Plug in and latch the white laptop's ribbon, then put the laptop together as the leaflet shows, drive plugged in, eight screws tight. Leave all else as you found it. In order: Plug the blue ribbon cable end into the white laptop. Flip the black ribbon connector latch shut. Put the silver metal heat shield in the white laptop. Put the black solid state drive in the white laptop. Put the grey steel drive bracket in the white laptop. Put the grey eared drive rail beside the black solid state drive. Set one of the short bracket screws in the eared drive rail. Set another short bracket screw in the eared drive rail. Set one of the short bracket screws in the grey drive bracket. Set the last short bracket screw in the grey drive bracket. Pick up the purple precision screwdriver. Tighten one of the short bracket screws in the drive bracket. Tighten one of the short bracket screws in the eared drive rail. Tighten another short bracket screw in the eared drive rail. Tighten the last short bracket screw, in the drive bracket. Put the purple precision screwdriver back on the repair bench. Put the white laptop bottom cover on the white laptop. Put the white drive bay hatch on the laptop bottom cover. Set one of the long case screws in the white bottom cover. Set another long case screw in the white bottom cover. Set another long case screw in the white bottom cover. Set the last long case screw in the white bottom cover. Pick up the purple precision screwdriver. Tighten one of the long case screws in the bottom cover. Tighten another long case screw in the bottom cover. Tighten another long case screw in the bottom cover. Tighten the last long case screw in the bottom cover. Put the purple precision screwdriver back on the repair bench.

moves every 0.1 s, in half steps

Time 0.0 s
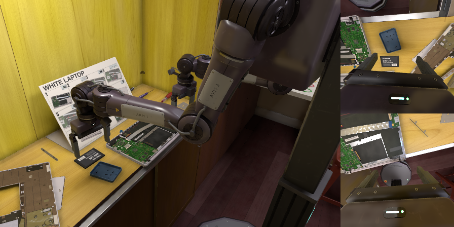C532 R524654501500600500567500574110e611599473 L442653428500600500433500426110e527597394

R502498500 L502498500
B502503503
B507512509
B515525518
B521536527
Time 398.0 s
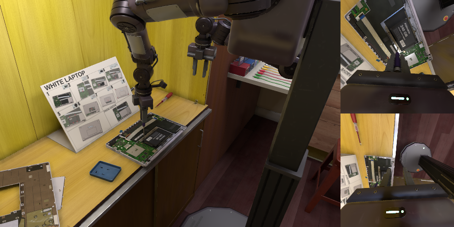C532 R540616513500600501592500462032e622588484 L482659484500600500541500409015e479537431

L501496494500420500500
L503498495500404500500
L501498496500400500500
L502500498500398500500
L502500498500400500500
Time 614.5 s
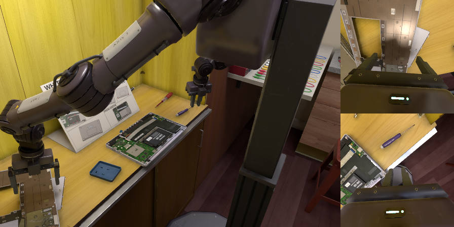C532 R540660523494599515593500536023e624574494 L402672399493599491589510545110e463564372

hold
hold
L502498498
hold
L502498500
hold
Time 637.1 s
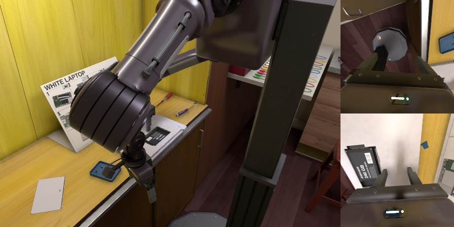C532 R479680500500600500416500554056e554583508 L488665396514598510440500580110e485550329

hold
R506488499
R506474499
R502462502
R502458502
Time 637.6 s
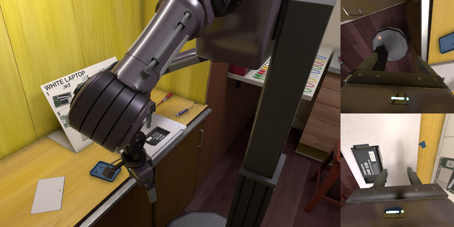C532 R479674500500600500416500554056e556583508 L489665396514598510440500580110e485550329

R502464502
R502476502
R502488502
R502496500
hold
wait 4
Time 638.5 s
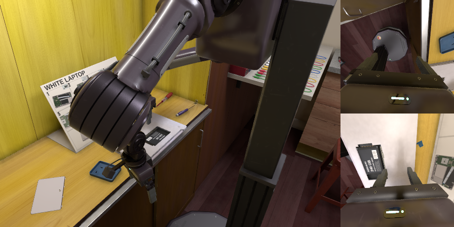C532 R480670500500600500416500554056e558584508 L489665396514598510440500580110e485550329

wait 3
L498500502
L482502512501498506500
L449504527505496513500
L411504543507494521500e505526513
L375502557509490531500e508538521
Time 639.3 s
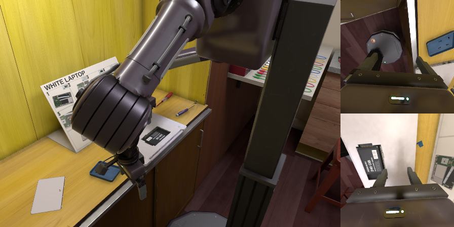C532 R480670500500600500416500554056e557584508 L477666402505599514438492578110e485553331

L345496562508486537500e508546529
L317484562507480541500e506554540
L300472551505474542500e508558547
L294462532502468540500e508562556
L303456507500460537500e508562566
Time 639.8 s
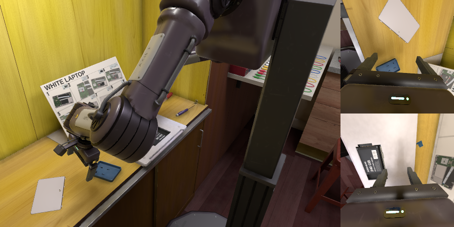C532 R479670500500600500416500554056e558584508 L427661416466593516432464564110e487567342

L324458480496454529500e510560574
L354468456494450518500e507556582
L393488439495448503500e507550591
L439510433496446491500e506542595
L484530442497448478500e506534597
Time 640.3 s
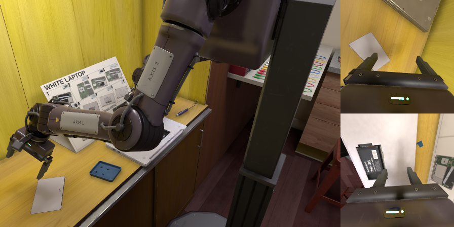C532 R480670500500600500416500554056e558584508 L392656406454589494415458533110e490582364

L516536460502454473500e504526593
L526526478509458474500e502516587
L527514494513462477500e498508578
L534512505516470478500e496504568
L542516514516476478500e496500560
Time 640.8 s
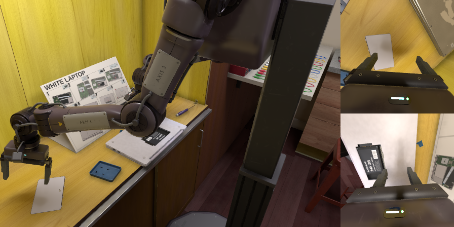C532 R480670500500600500416500554056e558584508 L397664399483598490402482491110e492586386

L545518521514480479500e495498552
L542514524512484481500e495496542
L535510519511490485500e496496529
L523504511507494492500e496496517
L511500506
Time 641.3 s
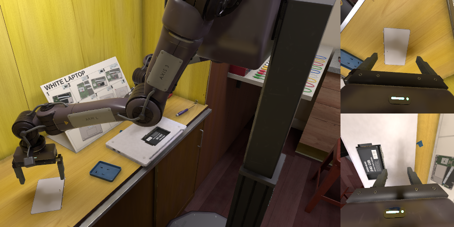C532 R480670500500600500416500554056e558584508 L406668404500600500403499477110e493586396

L504498501502500500500
L502498500
L502498500500500500500
L502498500498500500493
L502510500
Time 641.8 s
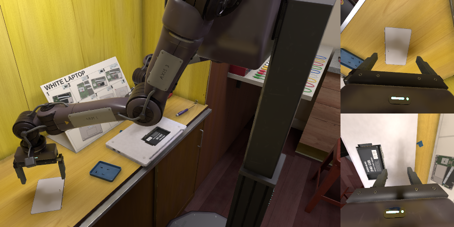C532 R480670500500600500416500554056e558584508 L407668404500600500403500477110e493586396

L502526500500500500500
L502532500
L502528500
L502518502
hold
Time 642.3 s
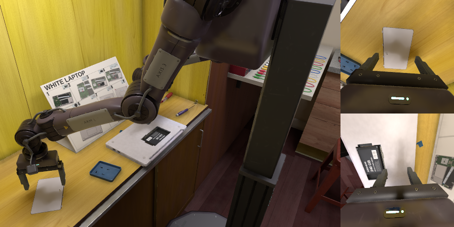C532 R479670500500600500416500554056e558584508 L406675404500600500403500477103e489584397

hold
hold
hold
hold
L504496499
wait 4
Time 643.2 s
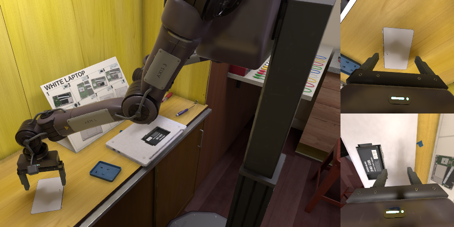C532 R480670500500600500416500554056e558584508 L407675404500600500403500477103e490585397

hold
hold
L504516501
L504532501500498500500
L504538501
L502534500
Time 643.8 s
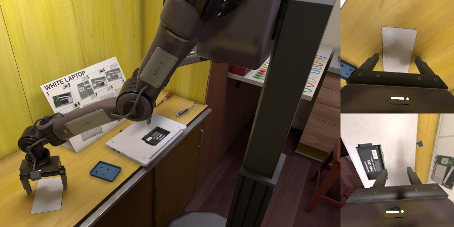C532 R480670500500600500416500554056e558584508 L407682405500600500403500477103e486583397

L504526499
L502516500
hold
hold
L504500499500500500497
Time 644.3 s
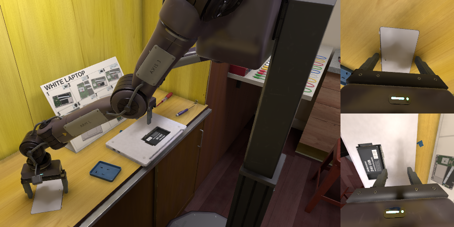C532 R480670500500600500416500554056e558584508 L407685404500600500403500476103e483581397

hold
hold
L504500501
L504500501500500500497
hold
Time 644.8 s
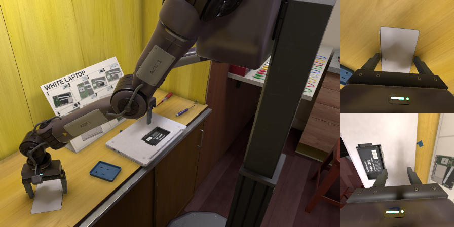C532 R480670500500600500416500554056e558584508 L407685404500600500403500476097e483581397

L504500499500500500497
hold
L504500499500500500497
hold
L504500499500500500497
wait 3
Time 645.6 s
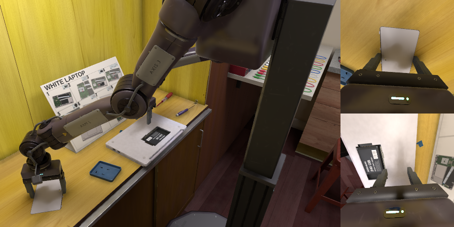C532 R480670500500600500416500554056e558584508 L407685404500600500403500476090e483581397

L504488501
L509474502500504500500
L521464512500518500500
L542466524500538500500
L557476535500564500500
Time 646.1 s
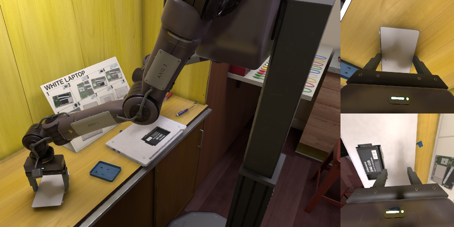C532 R479670500500600500416500554056e558584508 L411679407500600500400500491090e493586396

L564488542500582500500
L564496540500592500500
L559500538500594500500e542510477
L557500535502594500500
L555498535502594500500
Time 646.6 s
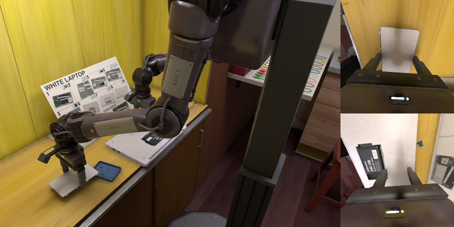C532 R480670500500600500416500554056e558584508 L426678417500600500422500562090e507590389

L554498533500592500500
L557498535500592500500
L558500535500590500500
L561502536502586500500e508498478
L557504535502572500500e505498485
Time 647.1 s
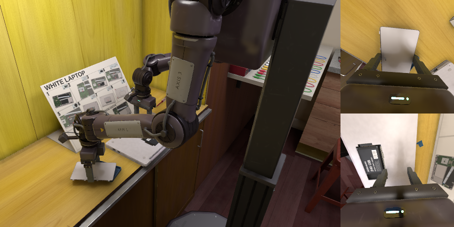C532 R480670500500600500416500554056e558584508 L443678427500600500506500600090e511590379

L550508532500554500500e497500488
L531512520500534500500
L516514509500516500500
L504510501
L502502500502500500500
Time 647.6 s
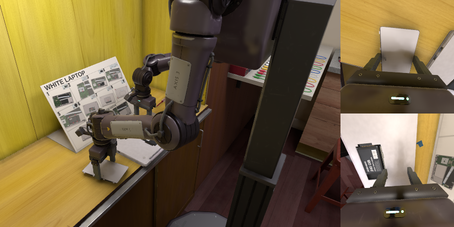C532 R480670500500600500416500554056e558584508 L450681432500600500535501594090e511590377

hold
L502498500500500500500
L502498500500500500506
hold
hold
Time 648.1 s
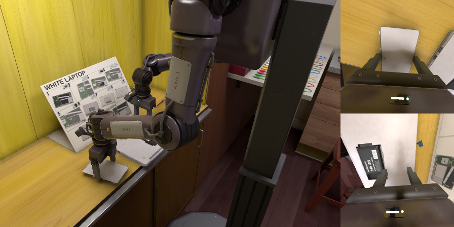C532 R480670500500600500416500554056e558584508 L450681432500600500535500594096e511590377

hold
L500500500
L502504500
L502508500
hold
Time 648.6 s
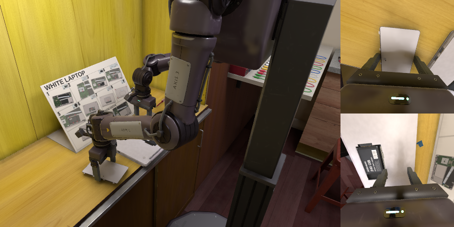C532 R480670500500600500416500554056e558584508 L450682432500600500535500594096e510590377

hold
hold
L502498500500500500496
hold
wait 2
L502500500500500500496
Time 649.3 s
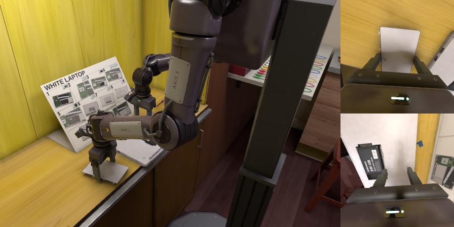C532 R480670500500600500416500554056e558584508 L450683432500600500535500594092e510590377

hold
L502500500500500500496
hold
L502500500500500500496
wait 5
R503488487498496500540 L502484500
R506478472494488501540 L502466502504504499500
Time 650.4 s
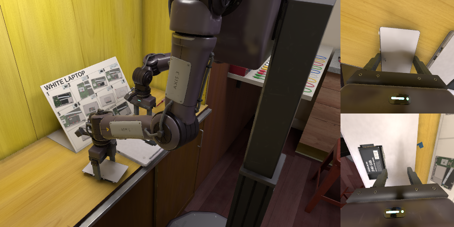C532 R480669498500600499415501552056e558584508 L450680432500600501535499594090e511590377

R509472457484466503540 L501450504516510499500
R510466449475444507540 L503442505526514498500
R510464449470428513540 L504440507533516499500
R510466451467420519536 L504442509535520501500e537504541
R508468453467420526500 L506446509537520500500
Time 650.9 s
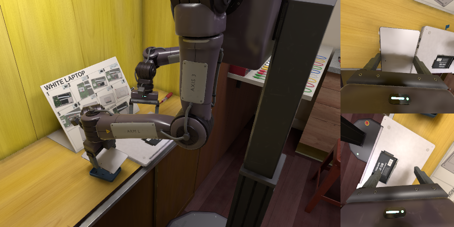C532 R482660485496596473400495494101e559584509 L451665434503596528549475584090e521591381

R509468457465422530500 L510450508537518502500
R507468458466422534500e496484529 L516454509538518504500
R505468458468426540500e494474546 L524458507538520504500e496500501
R505470458469430546500e494466559 L529462504538520504500e495498468
R508470459468432550500e494468550 L533466503538518506500e501496447
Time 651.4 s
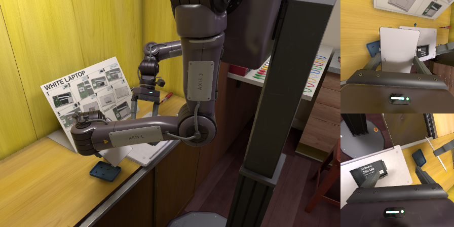C532 R483652473494581442436452440102e559578520 L456654436506581559563451560090e524591383

R508468461469436556500 L535470503539516508500e508494441
R509468463470438560500 L537474502539514510500e512492442
R508468461469442564500e495488515 L539476502539514510500e513488444
R506468462469448568500e491484516 L540478504539514512500e509486447
R506466462471452574500 L539480502539512512500e508484449
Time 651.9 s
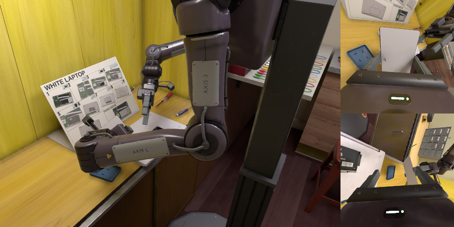C532 R485643463491556418512418443102e558574526 L466647437510556583575441531090e528588368

R508464461471458576500 L539480502537510512500e506484452
R508464459472462578500 L541478501538508514500e503484454
R507464458472468580500 L543476499540508516500e497484458
R506464454474474577500 L545476499540506516500e492484461
R506468452477480572500 L545476499540506516500e483482457
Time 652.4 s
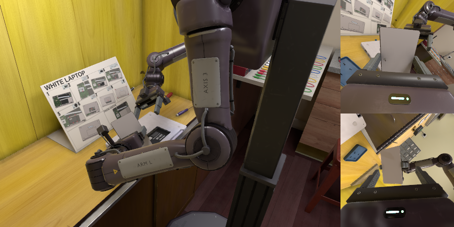C532 R486635452489528405574439473102e557575525 L476642437511527596584445506090e529583355

R505476454480486559500 L545476499540504516500e461468433
R504486460486492542500e482498494 L549476498538502514500e442454418
R501494467492496522500e485494499 L553478491536500515500e438454431
R501500475e489498498 L552482487534500513500e442466457
R501500487 L534498485529500510500e444486485
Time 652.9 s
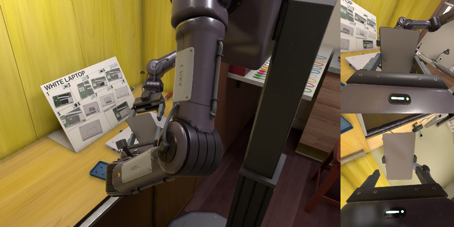C532 R486632442489514402592465485102e554575523 L490637434512492599591460486090e515573338

L507512484520500508500e446500507
L491516488509500504500e460504513
L488514492502500502500e476502511
L495508497e489502506
hold
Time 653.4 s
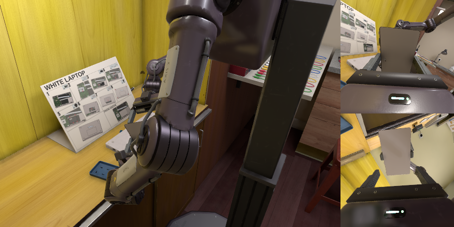C532 R486632442489514402592464485102e554575523 L488640432512486598592464484090e506573340

hold
hold
hold
hold
L502500500
L502502502
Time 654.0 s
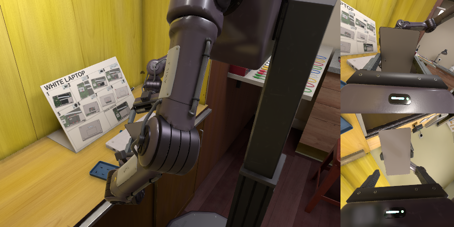C532 R486632442489514402592464485102e554575523 L488640432512486598592464484090e506573340

hold
hold
hold
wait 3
R501500487
R500504473500502500500
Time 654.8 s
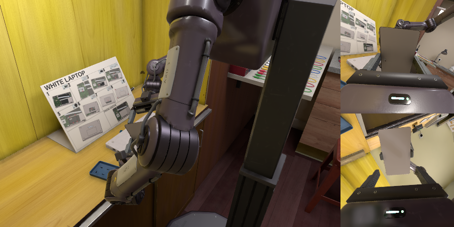C532 R486632441489514402592464485102e554575523 L488641432512486598592464484090e506574340

R500504463 L502498500
R499504459500502500500
R500504463500502500500
R500504473
R500500482
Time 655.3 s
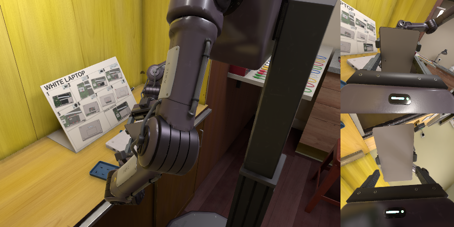C532 R485633431488514402592464483102e554578518 L488641432512486598592464484090e506573340

R501502487
hold
hold
R502498500500500502496
hold
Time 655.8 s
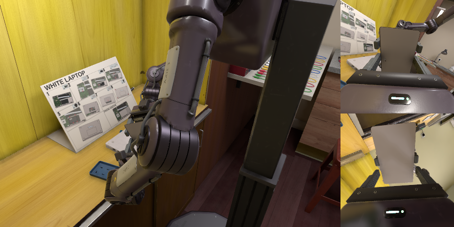C532 R485634429488514402592465483102e553578517 L488641432512486598592464484090e506574340

R504498499500500500500
hold
R502498502500500500496
hold
R502498502500500500496
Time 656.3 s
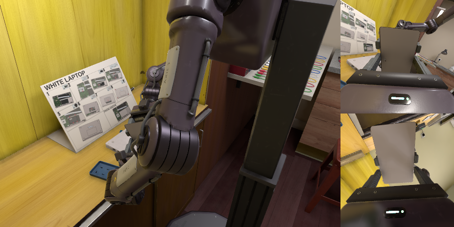C532 R485633429488514402592464483091e553578517 L488641432512486598592464484090e506574340

hold
R504500501500500500496
hold
R504498501500500500496
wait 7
L502500500500500500513
hold
hold
hold
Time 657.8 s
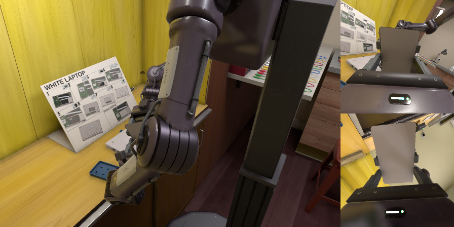C532 R485633429487514402592464483090e554578517 L488641432512486598592464484098e506574340

hold
L502498502
R502500500 L503498495
L500500482
L499504465e487486486
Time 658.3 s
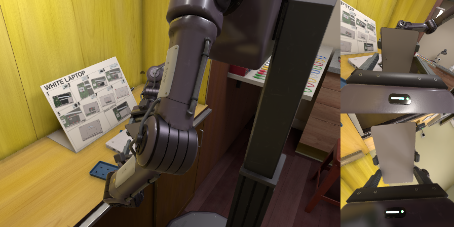C532 R485634429488514402592464483090e553578517 L487641429512486598592464484103e505573340

L497506449e484480481
L498506443e484480483
L497506449e487484488
L498506462e492488493
L500504473
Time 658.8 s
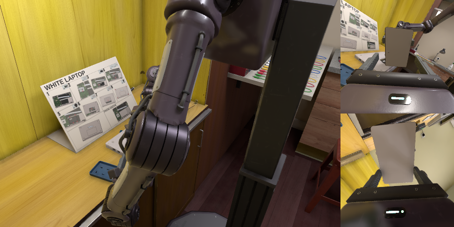C532 R485633429488514402592464483090e553578517 L486643417512486598592464484103e501568336

L501500485
L501498496
hold
hold
R513508512 L500486500
R525520521502500500500 L495474503495500497496
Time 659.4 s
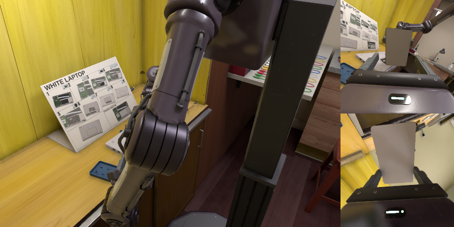C532 R485634429488514402592464483090e554578518 L486643415512486598592464484103e501567335

R535532531512502497500 L477480507484500491500
R539536537522500497500 L461492510472500485500e495468475
R539540539530500496500 L453504512465500481500
R534538536536500494500 L453514512460498478496
R528538535536500494500 L457518509460496478500
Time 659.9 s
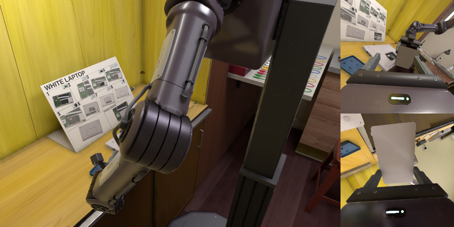C532 R495644439488536407590465475090e562576525 L475641417511510599585448496095e500559328

R522536536536502494500 L460516506460496478496
R518534537535502492500 L464516506460494478500
R514530538535500492500 L466516505461490480496
R506530540536500494500 L466516505461488480500
R502528540536502494500 L466514505461488480496
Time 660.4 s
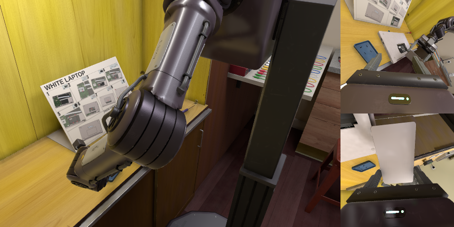C532 R498654450490565425588470463090e565573530 L465646419510543590572434524087e497555326

R500526539536502494500 L466514503459488482500
R495526542536500494500 L467514501460486484496
R492524541536500494500 L468512503462484486500
R490522541536502494500 L467514501462482486496e483514516
R490522541536502494500 L469514500460480486500e482522522
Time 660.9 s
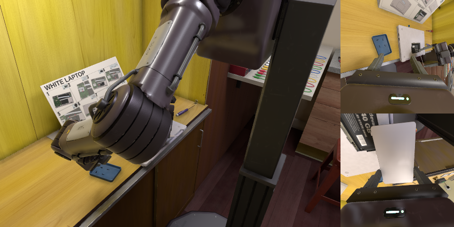C532 R497661460494585448586478454090e559571531 L456650419508569572557438553075e492555328

R489522543536502496500 L470512502461478488496
R489524545536502496500 L471514506461478490500
R488524548536502494500 L473518510461478490496
R488528548536500494500 L483522516461476490500
R487532546534500495500 L494524520462476494496
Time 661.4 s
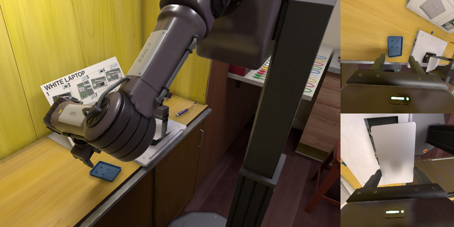C532 R492668473498598482585492447090e550570527 L447655422505591540534461586067e486563339

R491536537528502496500 L509524523462476496500
R494534528522502499500 L521524522463474498496
R499530516514500499500 L529522522465474499500
R503524505506500501500 L533518522467478501496
R502514500 L531516520474482502500
